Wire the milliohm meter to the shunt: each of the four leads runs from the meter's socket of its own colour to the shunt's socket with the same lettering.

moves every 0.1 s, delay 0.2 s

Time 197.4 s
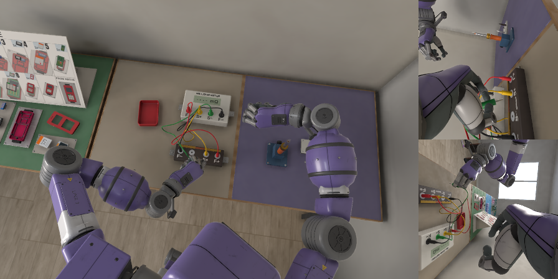C571 R533692350462559571409492458010t518529606i517565608m506543574r490540566e568669256 L484738320495563577407525474001t518466607i519444609m507455563r490457556e397685300

L496502504512509512500
L497505505511509512500
L497509506510508512500
L498513510508507510500
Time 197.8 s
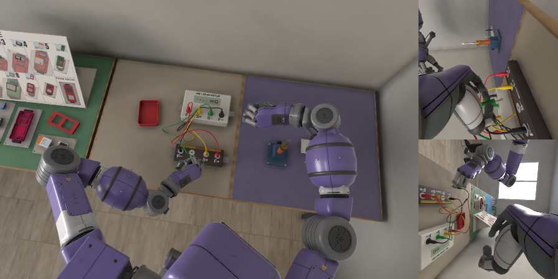C571 R533692350462559571409492458010t518529606i517565608m506543574r490540566e568669256 L482739323496548587401511490001t518466607i519444609m507455563r490457556e396683300

L499516514506505507500
L501516519504503504500
L503513521e506500504
L502507517e505497504
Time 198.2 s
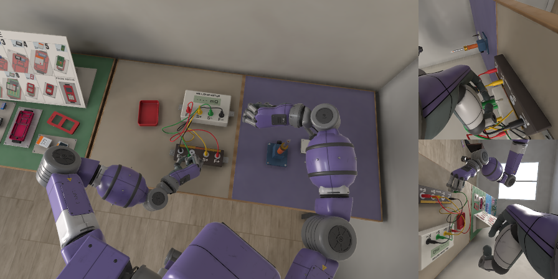C571 R532692350462559571409492458010t518529606i517565608m506543574r490540566e568669256 L482744329498539592400500498001t518466607i519444609m507455563r490457556e396684300

L501503512
L501501505
hold
L500500500
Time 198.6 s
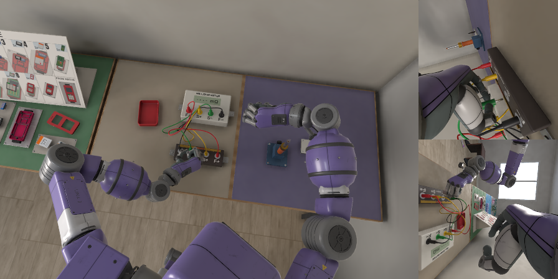C571 R532692350462559571409492458010t518529606i517565608m506543574r490540566e568669256 L482747334498539592400500498001t518466607i519444609m507455563r490457556e398684301

hold
hold
L501502501504500496500
L502504502507500492500
L502504501506500494500
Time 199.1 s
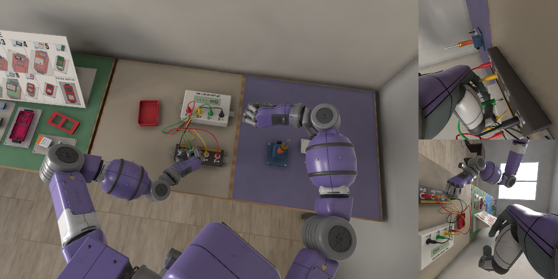C571 R532692350462559571409492458010t518529606i517565608m506543574r490540566e568669256 L482747334498539592400500498001t518466607i519444609m507455563r490457556e398684301

L501503500
L501503500
L500503500
L500504500
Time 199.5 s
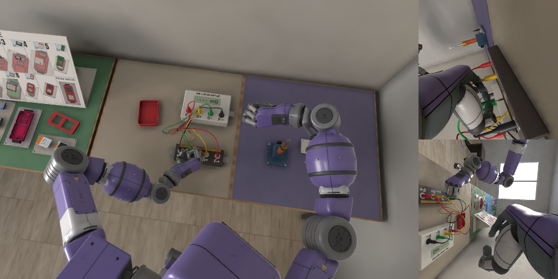C571 R532692350462559571409492458010t518529606i517565608m506543574r490540566e568669256 L483748335501532595400508498001t518466607i519444609m507455563r490457556e399688301

L500504500
L500505499
L499506499t502490495i501511493
L499505499t503489494i502513492
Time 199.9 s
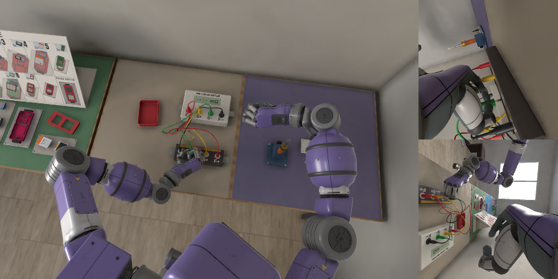C571 R532692349462559571409492458010t518529606i517565608m506543574r490540566e568669256 L483749335501532595400508498001t517466607i519444609m507455563r490457556e400689301

L499504500499500500500t504487493i502514490
L499503500t504486492i501516489
Lt504483491i503516489
Lt503482490i504517488
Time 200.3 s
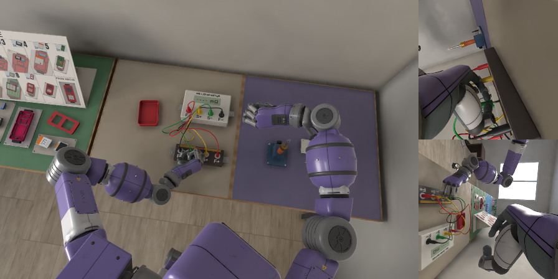C571 R532692350462559571409492458010t518529606i517565608m506543574r490540566e568669256 L483750335501532595400508498001t518466607i519444609m507455563r490457556e400689301

hold
hold
hold
hold
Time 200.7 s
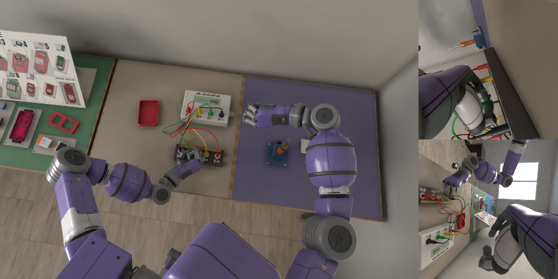C571 R532692349462559571409492458010t518529606i517565608m506543574r490540566e568669256 L483750334501532595400508498001t518466607i519445609m507455563r490457556e400689301

hold
hold
hold
hold
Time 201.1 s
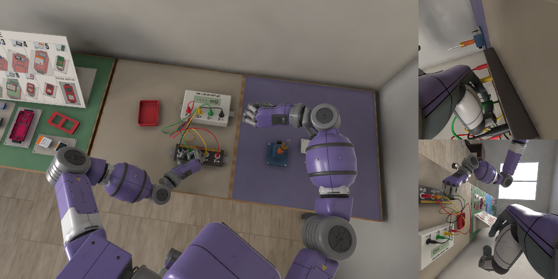C571 R532692350462559571409492458010t518529606i517565608m506543574r490540566e568669256 L483751334501532595400508498001t518466607i519445608m507455563r490457556e400689301

hold
hold
hold
hold
